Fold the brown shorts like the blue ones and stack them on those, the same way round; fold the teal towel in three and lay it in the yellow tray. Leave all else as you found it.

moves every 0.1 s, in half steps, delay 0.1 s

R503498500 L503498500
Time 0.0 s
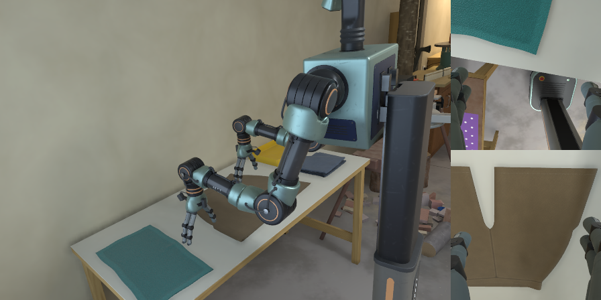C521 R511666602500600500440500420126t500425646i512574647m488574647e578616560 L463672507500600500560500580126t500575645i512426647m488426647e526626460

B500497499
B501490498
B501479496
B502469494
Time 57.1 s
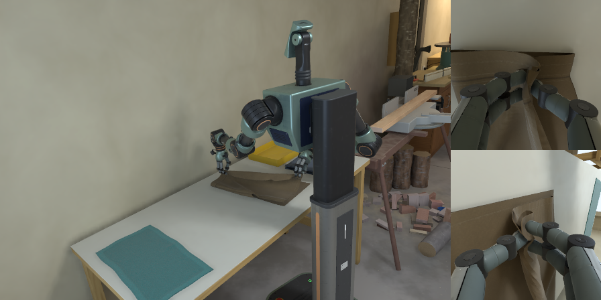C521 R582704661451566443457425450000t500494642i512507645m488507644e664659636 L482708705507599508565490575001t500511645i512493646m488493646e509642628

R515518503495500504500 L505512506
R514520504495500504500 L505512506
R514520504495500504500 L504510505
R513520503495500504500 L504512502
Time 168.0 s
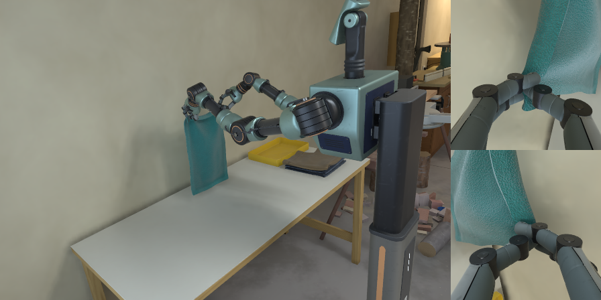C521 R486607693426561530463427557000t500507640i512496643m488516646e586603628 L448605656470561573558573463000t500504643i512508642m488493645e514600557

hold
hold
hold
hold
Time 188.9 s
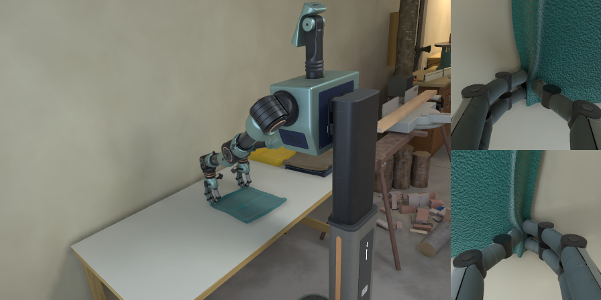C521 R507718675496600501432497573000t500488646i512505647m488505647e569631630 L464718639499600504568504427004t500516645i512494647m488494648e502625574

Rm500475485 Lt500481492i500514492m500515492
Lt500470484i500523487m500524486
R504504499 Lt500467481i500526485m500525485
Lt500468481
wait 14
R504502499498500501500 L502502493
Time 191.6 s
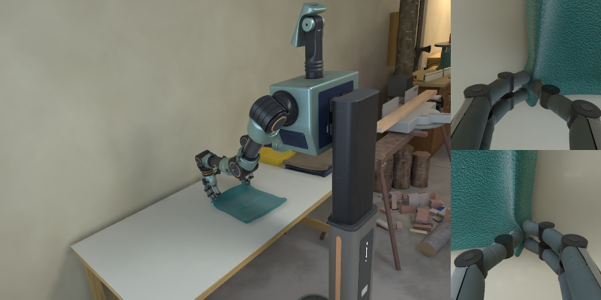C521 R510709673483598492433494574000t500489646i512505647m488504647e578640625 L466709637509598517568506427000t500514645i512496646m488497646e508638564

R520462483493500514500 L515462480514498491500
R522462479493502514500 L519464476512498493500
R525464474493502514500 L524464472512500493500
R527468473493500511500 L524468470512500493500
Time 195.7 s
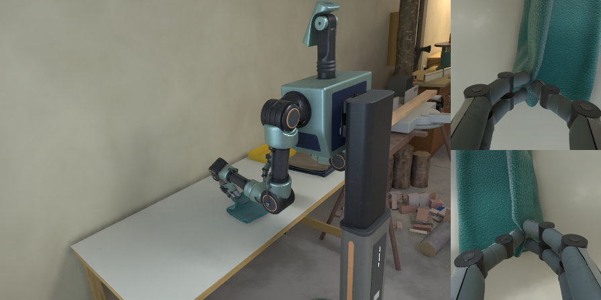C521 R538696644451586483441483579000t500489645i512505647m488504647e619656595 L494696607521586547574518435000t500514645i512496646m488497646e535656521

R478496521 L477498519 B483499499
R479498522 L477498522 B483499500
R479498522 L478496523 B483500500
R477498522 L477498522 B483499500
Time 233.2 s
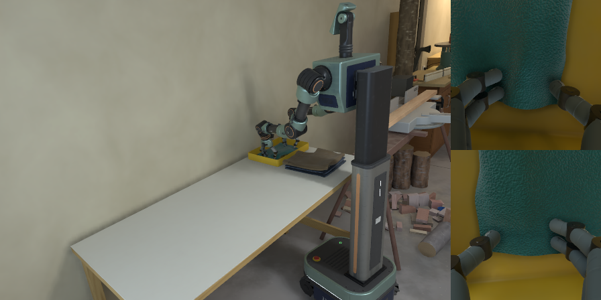C521 R596715808481598489430494571060t500460646i512535647m488539647e656635756 L556715770518595526572505431053t500537645i512465647m488466646e585645687

R502496499t500506499i500496499m500496499
Rt500516498i500488498m500487499 Lm500498500
Rt500524495i500482496m500480497
Rt500521495i500483497m500481497
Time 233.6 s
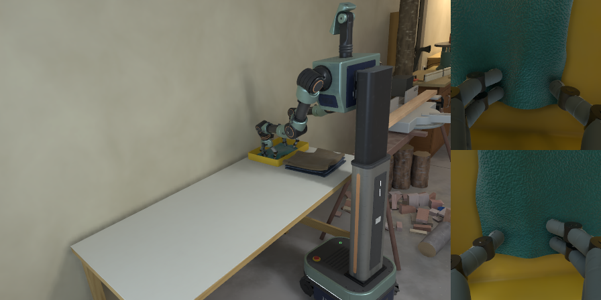C521 R596715809481598489430494571044t500469644i512529645m488533646e656635756 L556715770518595526572505431054t500537645i512465647m488466646e585645687

Rt500510498i500490499m500488499 Lm500498501
Rt500501502i500496501m500495501
Rt500498503
Rt500498502i500500501m500500501
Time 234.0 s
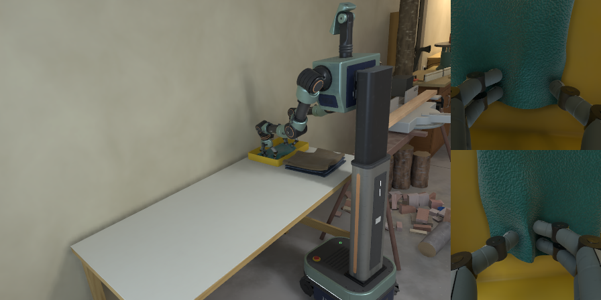C521 R597715809481598489430494571018t500483642i512516644m488519645e657635756 L556715770518595526572505431054t500537645i512465647m488465647e585645687

Ri500500501m500500501
Rt500498501 Lt500501500i500499500m500498500
R500494497t500494502i500505502m500504501 L502494499
R500488497t500486502i500514502m500512501 L502490499
R502480496t500482501i500520501m500517501 L500482497m500498500
R503474497498500501500t500485500i500517500m500515500 L500472497502500499500
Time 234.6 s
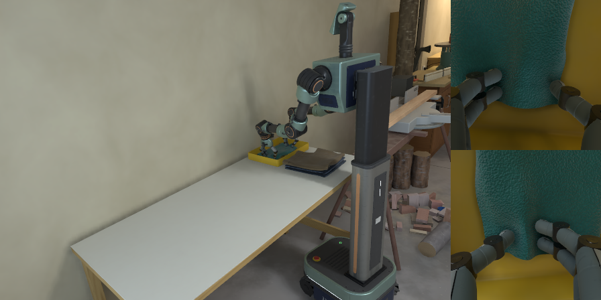C521 R596714809481598489430494571030t500475645i512521647m488523646e657636755 L556714770518595526572505431056t500537645i512464647m488464647e585645686

R502470499m500509500 L500466500m500500499
R500466500 L500466500502500499500m500501500
R499464498498500501500t500499500 L500466500502500499500
R502466499 L500466497
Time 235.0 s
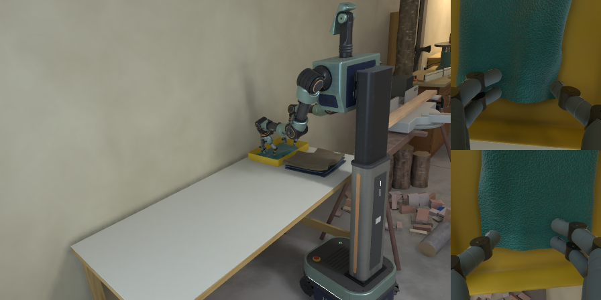C521 R596708809481597489430495571060t500461645i512538647m488537647e657637754 L556708770519595527572505431056t500537645i512464647m488463646e586646686

R502466499498500501500 L499466498502500499500
R502466499497498503500 L500466500503500497500
R502466499 L500466500
R500466500498500501500 L500466497
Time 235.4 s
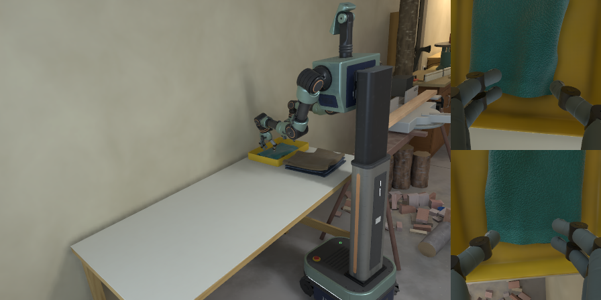C521 R596701809479597487430495571060t500461645i512538647m488538647e658637754 L556701770520594528572505431056t500537645i512464647m488464647e586646686

R500468500 L500466500502500499500
R502470499498500501500 L502470499
R502478499 L499478498502500499500
R500484497 L499484498
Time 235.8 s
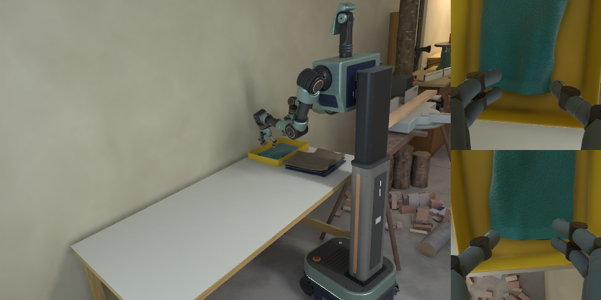C521 R596695809479597486430495571060t500461645i512538647m488538647e658637754 L556695770521594529572505431056t500537645i512464647m488464647e586646686

R500492497
L502496499
hold
hold
R502494496t500496500i500504500m500505500 L501496494t500504500i500496500m500496500
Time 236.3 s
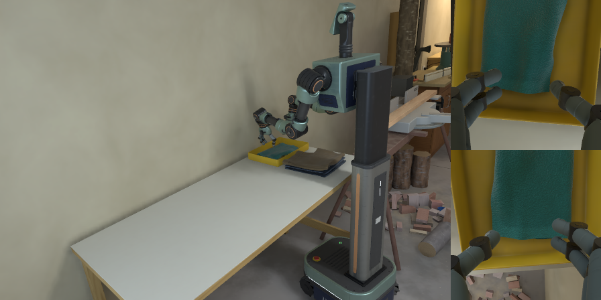C521 R596693809479597486430495571060t500461645i512538647m488538647e658637754 L556693771521593529572505431056t500537645i512464647m488464647e586646686

R502490493500502503500t500488500i500512500m500513500 L501492492502502499500t500513500i500487500m500488500
R505486488500504503500t500480500i500520500m500521500 L499488486t500520500i500480500m500480500
R509482482500506503500t500477501i500524500m500524500 L498484481501504502500t500525500i500475500m500475500
R511472475501508504500t500475500i500525499m500525499 L497478477503506503500t500527499i500473499m500473499
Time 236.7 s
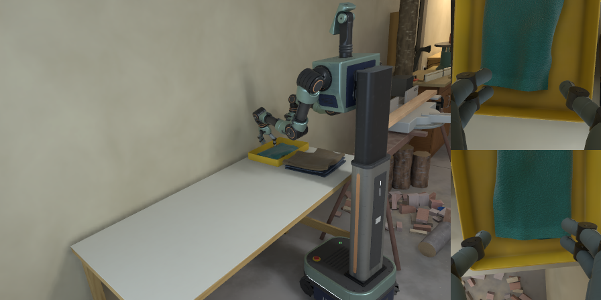C521 R597691808477596486431494572090t500446646i512553647m488553647e659638753 L555692769522593529572505431086t500553646i512449647m488449647e586646685

R514468470501510504500i500517499 L497474471504506502500t500518500
R516466469501510504500t500490499 L497470468503506500500i500490499m500490499
R516466469502510506500m500502500 L496470467503506500500
R517468470501510507500t500499500 L496470467504506502500
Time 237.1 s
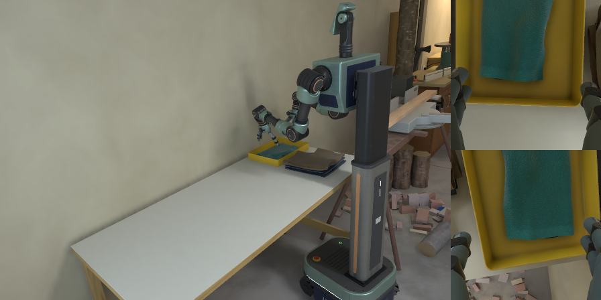C521 R599685802473595489437491577126t500425646i512574646m488574646e662643747 L555686763522593531568508427126t500575646i512426646m488426646e586648681

R521468472499510506500t500501500 L498470466504506502500
R522468474501510504500 L500470469501508502500
R525470474501510504500 L500470469501508502500
R526472476501508504500 L500472469504506502500
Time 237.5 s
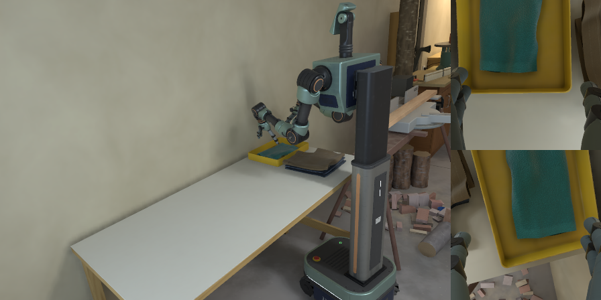C521 R603678796468594492444488582126t500425646i512574646m488574646e666647740 L554680756522592532564511424126t500575646i512426646m488426646e585650676

R528472477502506506500 L500472466504506502500
R529472476504504505500 L502470467503504503500
R531472477504502505500 L502470467504500505500
R531472477504502505500 L504472468505498506500
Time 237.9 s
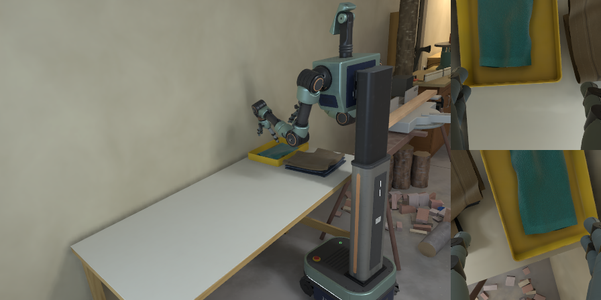C521 R609672791464593496448484584126t500425646i512574646m488574646e671651735 L554674750521592534562514423126t500575646i512426646m488426646e584652671

R532474476504502505500 L506472466505496506500
R535474476504502505500 L506470466505496506500
R535476479504502505500 L504470468505498506500
R535478479505502503500 L504472468504498505500
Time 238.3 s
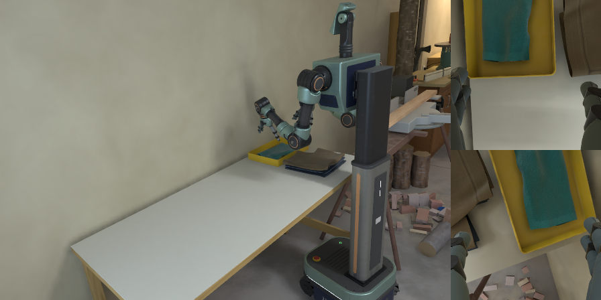C521 R616667787460592499450479584126t500425646i512574646m488574646e677653731 L554668743516591538563520425126t500575646i512426646m488426646e585654665

R534480482505502503500 L506474469504498505500
R531482484504502505500 L507478474504498505500
R525486487 L506482479503498503500
R518490490501500502500 L504486486503498503500
